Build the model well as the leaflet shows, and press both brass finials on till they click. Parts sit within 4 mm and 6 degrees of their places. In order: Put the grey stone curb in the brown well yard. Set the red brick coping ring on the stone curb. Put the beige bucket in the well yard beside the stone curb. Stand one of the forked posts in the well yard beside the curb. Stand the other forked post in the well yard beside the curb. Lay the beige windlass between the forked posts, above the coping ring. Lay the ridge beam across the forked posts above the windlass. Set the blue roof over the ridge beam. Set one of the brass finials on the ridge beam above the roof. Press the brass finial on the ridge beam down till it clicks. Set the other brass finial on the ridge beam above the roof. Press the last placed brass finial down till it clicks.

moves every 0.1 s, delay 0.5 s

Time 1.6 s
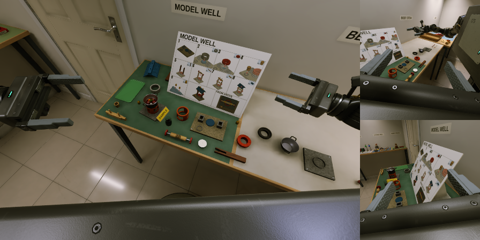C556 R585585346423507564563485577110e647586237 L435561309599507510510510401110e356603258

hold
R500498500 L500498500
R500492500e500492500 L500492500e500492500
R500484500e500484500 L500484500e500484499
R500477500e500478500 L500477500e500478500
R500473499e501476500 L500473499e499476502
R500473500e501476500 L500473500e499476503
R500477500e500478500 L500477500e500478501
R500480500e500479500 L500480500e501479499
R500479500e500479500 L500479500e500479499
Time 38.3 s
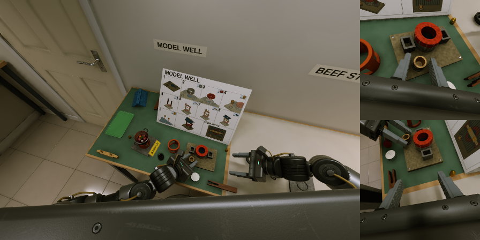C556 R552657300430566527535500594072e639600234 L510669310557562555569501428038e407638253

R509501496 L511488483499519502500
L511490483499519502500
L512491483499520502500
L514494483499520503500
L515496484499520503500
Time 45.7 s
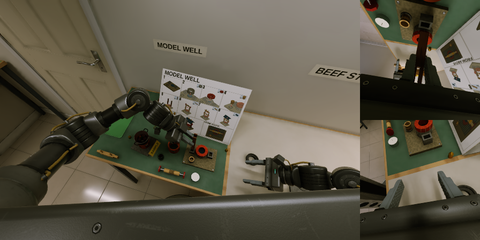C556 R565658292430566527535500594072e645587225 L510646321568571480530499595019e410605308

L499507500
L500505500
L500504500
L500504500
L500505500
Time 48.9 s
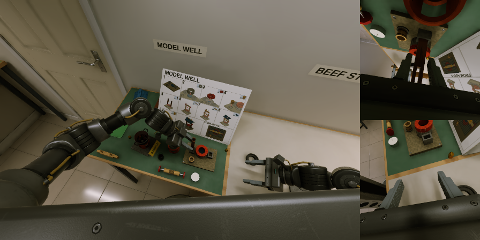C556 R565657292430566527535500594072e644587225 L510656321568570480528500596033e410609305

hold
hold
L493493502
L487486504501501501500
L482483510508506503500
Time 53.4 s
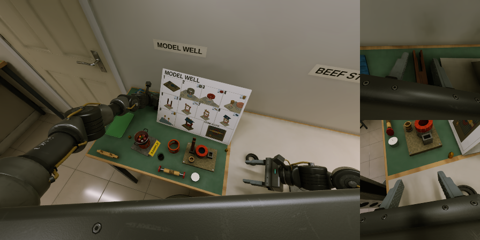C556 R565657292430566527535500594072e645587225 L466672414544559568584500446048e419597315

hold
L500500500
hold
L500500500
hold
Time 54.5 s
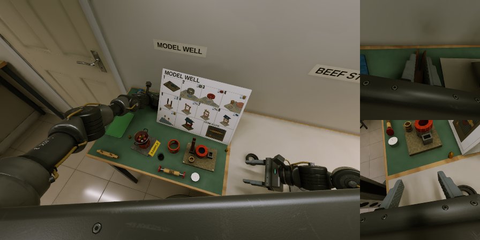C556 R565657292430566527535500594072e644587225 L466672414543559568584500446019e419598315

L479475484500507499500
L470475475500510499500
L468474467500511500500
L470474460500512500500
L476474455500512500500
L483475451500513499500
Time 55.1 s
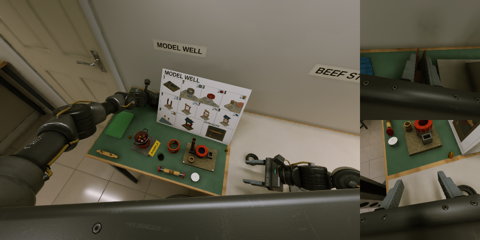C556 R565658292430566527535500594072e644587225 L464666412545559567583500445019e409594315

L490478448500513499500
L499480446500514500500
L508483445500514500500
L516487446500513500500
L522490446499513499500
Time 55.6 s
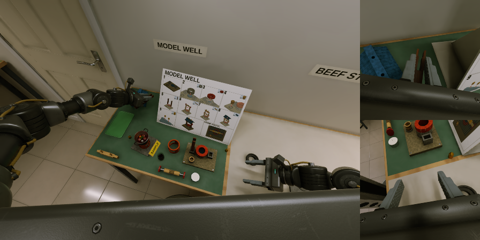C556 R565657292430566527535500594072e645587225 L450652395556559558572500431019e380584307

L528493448499513500500
L532496450500512500500
L536498452500511500500
L538500455500510499500e508506506
L540501457500510500500e512508510
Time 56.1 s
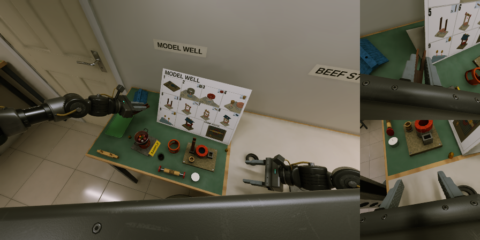C556 R565657292430566527535500594072e645587225 L450643368568558545555501416019e363577296

L541503458500510500500e516512511
L542505460499510500500
L543506462499509500500
L544506464500509500500
L544508465500509500500
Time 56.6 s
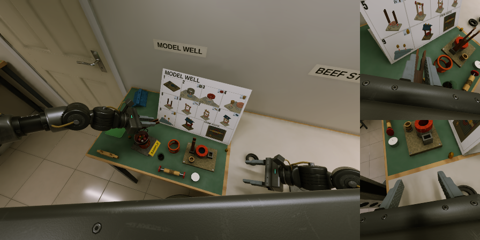C556 R565657292430566527535500594072e645587225 L467641343575558530537500407019e362579294

L544509465500509500500
L545510466500508500500e537520514
L546511467500508500500e541520513
L545512469500508500500e543520511
L545514469500509500500e545521508
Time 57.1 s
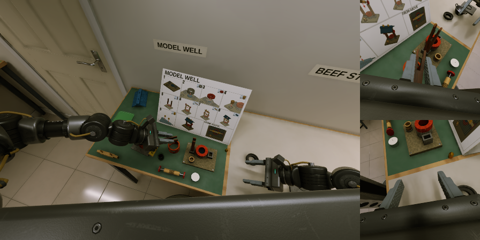C556 R565657292430566527535500594072e645587225 L489643322579559517521500402019e373587301

L545514471500508500500e546520505
L546516471500508500500e548519502
L546517472500508500500e549517500
L545518472500509500500e549516498
L544519473500509500500e549514496
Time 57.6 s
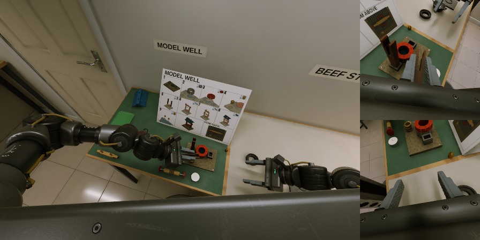C556 R565658292430566527535500594072e644587225 L512649304581559505506500400019e394598307

L540521476500509500500
L533521481500509500500
L519519488500507500500
L507516495
L500510499
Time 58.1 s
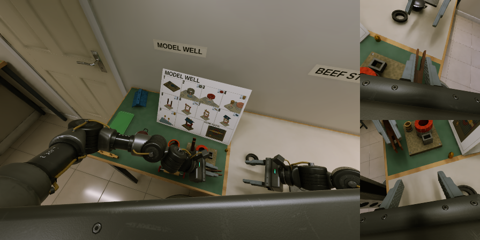C556 R565658292430566527535500594072e644587225 L536658289581559492490500400019e419607308

hold
hold
hold
hold
L500502501
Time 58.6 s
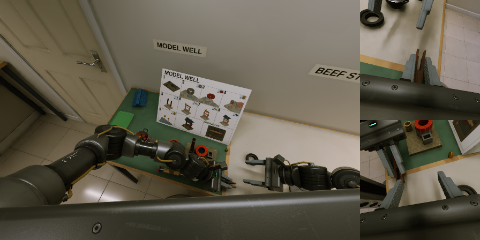C556 R565658292430566527535500594072e644587225 L550668281579559482477500403019e435612305

L500504501
L500505500
L500505500
L500505500
L499505500
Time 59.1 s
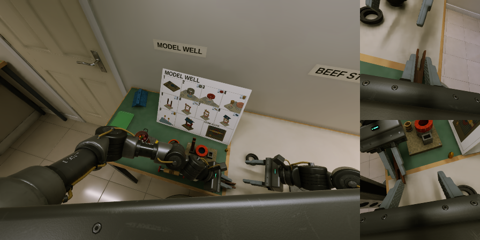C556 R565657292430566527535500594072e644587225 L550669281579559482478500403019e435612305

hold
hold
hold
L500501499500501500527
hold
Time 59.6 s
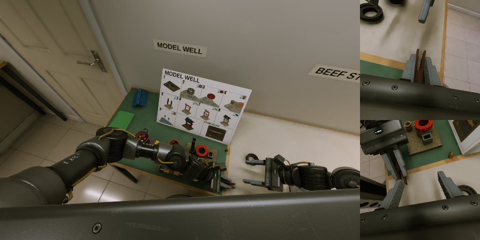C556 R565657292430566527535500594072e644587225 L550671281579559482478500403019e436613304

hold
L500500500
hold
hold
hold
hold
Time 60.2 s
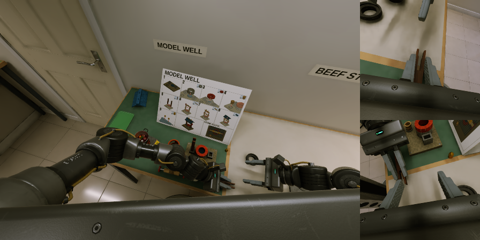C556 R565657292430566527535500594072e645587225 L550672281579559481477500403023e436613304

L493492502
R498500499500500500474 L485484504500499500500
R489501495500499500500 L474477508501495500500
R478503490500498499500 L465474513501490500500
R466505483499494497500 L457474518500487499500
R459506479499491496500 L453477522500484499500
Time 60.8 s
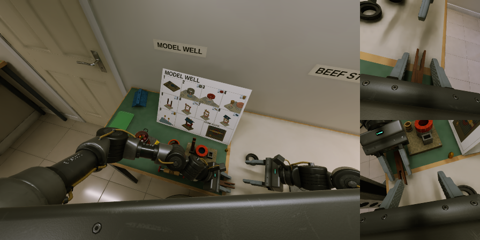C556 R565657292430566527535500594072e644587225 L550672281579559481477500403046e436613304

R464505482499491496500 L452480526500483499500
R474503487499493497500 L453482529500482499500
R487502493 L454484532501481499500
L456485535501481499500
R500500499 L458486538501482499500e461488488
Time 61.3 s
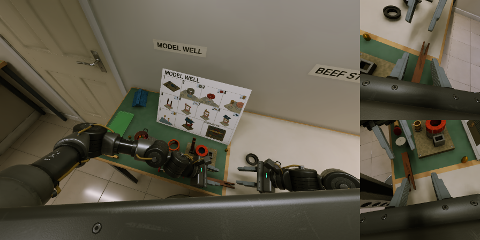C556 R555659287430568522530499595046e642592225 L533660288581559493491501400046e418610307

L460487542500482499500
L463488545500482499500
L467488548501483499500
L470489550501485500500
L473491551500487500500
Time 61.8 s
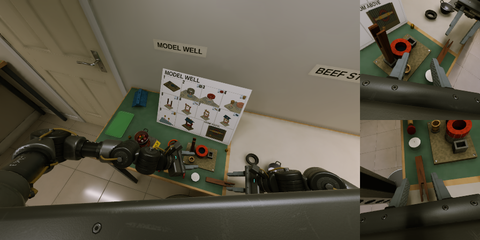C556 R546661282431571516522499597046e637601228 L509651304579557521524501403046e392606300

L476491552500488500500e492480508
L479492550501490500500e495481509
L483494541501493500500
L488496528500496500500
L494497514
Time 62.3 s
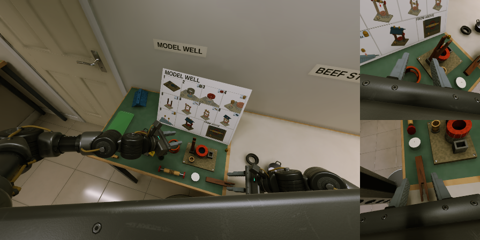C556 R546660282431571516522499597046e637601229 L492644328570556543552502414046e378598297

hold
hold
hold
hold
R497509500500501500500
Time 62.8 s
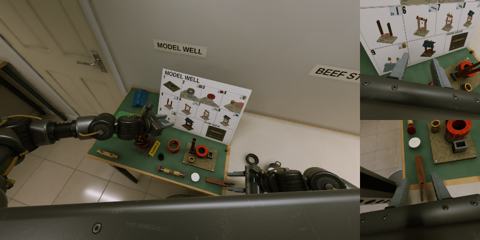C556 R546661282431571516522500597046e637601228 L483642349564556552562502422046e375591300

R494517501
R491522502499501500500
R491522502
R492519502
R494513501
R497506500
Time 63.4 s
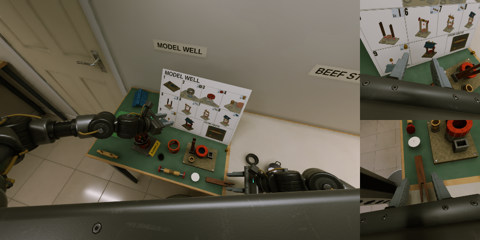C556 R545663282431571517523500597046e636602228 L483641349564556553562502422046e375590300

R499502500
hold
R500500500500500500460
R500500500500500500460
R500500500500500500460
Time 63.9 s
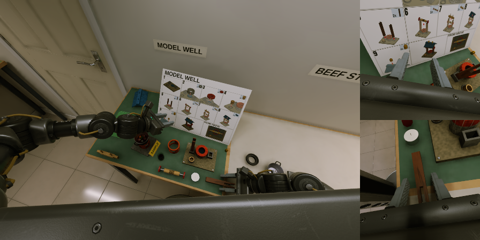C556 R541672283431571516524500597046e630610227 L483641349564556552562502422046e375590300

R500500500500500500465 L500500500
hold
hold
hold
hold
R501490500500501500500
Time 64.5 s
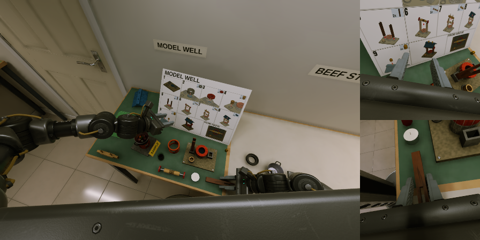C556 R541672283431571516524500597020e629610227 L483641349564556553562502422046e375590301

R502481500499502501500
R502478501495505502500
R501480502491509502500
R500482504488512503500
R500485505487514504500
R499487505486514504500
R499489505486514504500
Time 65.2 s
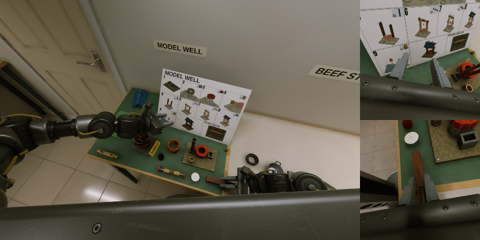C556 R541669283431571517525501597019e631609227 L483641349564556553562502422046e375590301

R499490504487514504500
R500492504487514504500
R500492504486514503500
R500493504486514503500
R499493504486514504500
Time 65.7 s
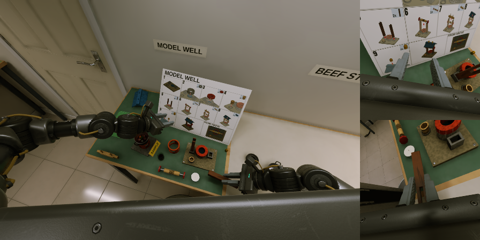C556 R541660285431570517544522587019e635605231 L483641349564556553562502422046e375590301

R499494503486514504500
R500494503487514504500
R500495503487514503500
R499495503486514503500
R499495503486514504500
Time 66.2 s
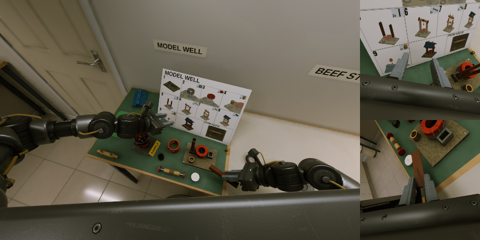C556 R541656287431570517561544565019e636604235 L483641349564556553562502422046e375590301

R499495504486514504500
R500495504487514504500
R500495503487514503500
R500495503486514503500
R499495504486515504500
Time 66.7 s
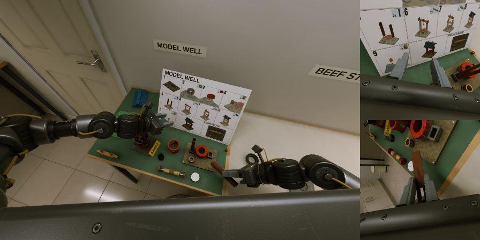C556 R541653289431570518571561535019e637603238 L483641349564556553562502422046e375590301

R499496504486514504500
R499496504486514504500
R499496505487514503500
R498496505487514503500
R498497505486514504500
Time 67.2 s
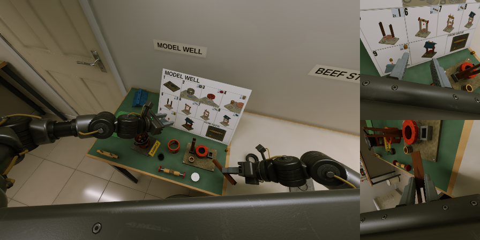C556 R541650291431570518571570500019e638601240 L483641349564556553562502422046e375590301

R498497506486514504500
R498497507486514504500
R498496507487514504500
R498497507486514503500
R498497508486514503500
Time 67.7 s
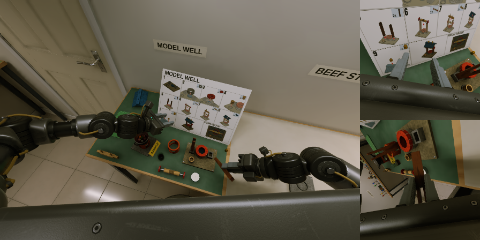C556 R540648293431570519562571465019e638601243 L483641349564556553562502422046e375590301

R497497509486514504500
R497498509486514504500
R497498510486514503500
R497498511487514503500
R496498512487515504500
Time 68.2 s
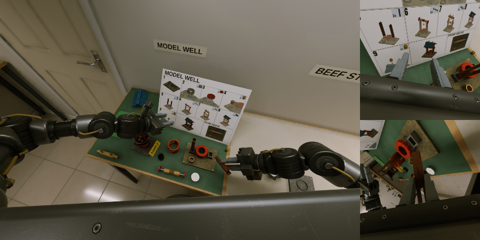C556 R539647297431570519544562435019e637602247 L483641349564556553562502422046e375590301

R495498512486515504500
R495498512486514503500
R496499513486514503500
R495500514487514504500
R495500514487514504500
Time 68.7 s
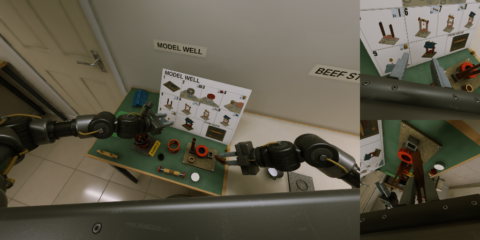C556 R538645302431570520521545413019e636603253 L483641349564556553562502422046e375590301

R495500514487514503500
R496501512487513503500
R496502510489511503500
R498506506492508502500
R499510502496504501500
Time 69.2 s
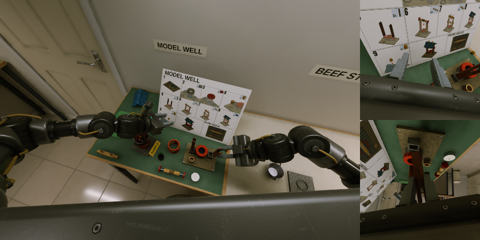C556 R535645309432570520494522403019e632606260 L483641349564556553562502422046e375590300

R500508499
R501503499
hold
hold
R499503501
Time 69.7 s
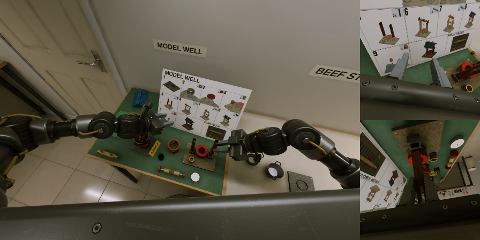C556 R533646314432571520473501404019e629608265 L483641349564556552562502422046e375590300

R499506501e496507496
R500506501
R500505500
R500504500
R500504500
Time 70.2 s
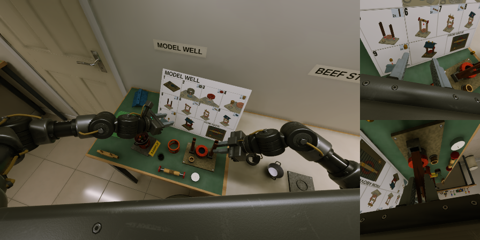C556 R534648314432571520472500404019e629609264 L483641349564556553562502422046e375590301

R500504500
R500505500
R500507500
R500508500
R500508500
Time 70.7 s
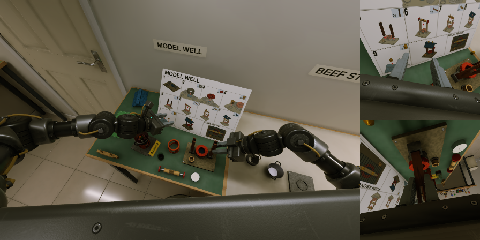C556 R533651315432571520472500404019e627611263 L483641349564556553562502422046e375590301

R500507500
R500504500
hold
hold
R500501500500500500514
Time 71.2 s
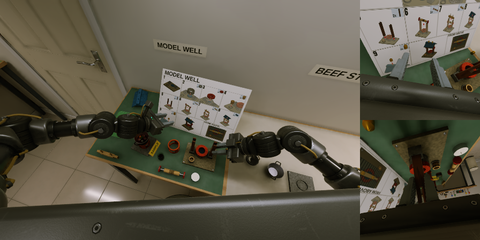C556 R534654315432571520472500404019e627612261 L483641349564556553562502422046e375590301

hold
hold
hold
hold
hold
hold
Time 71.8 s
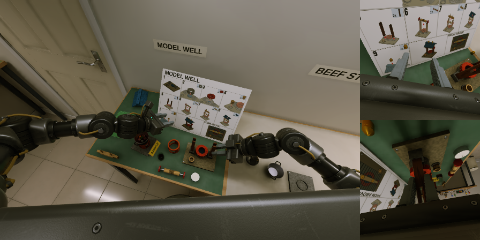C556 R534656315432570520472500404019e626613260 L483641349564556553562502422046e375590301

hold
hold
R506492498
R512485496
R513485495503497499500
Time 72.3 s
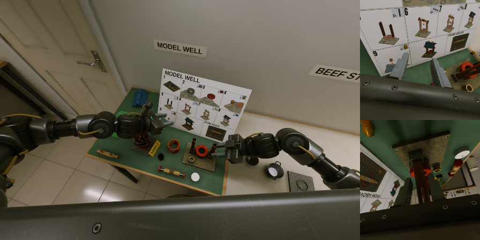C556 R534656315432571520472500404033e626613260 L483641349564556552562502422046e375590301

R510490494505494499500
R508494492508490498500
R509496489511487497511
R508497488513485497500
R508498488513484497500
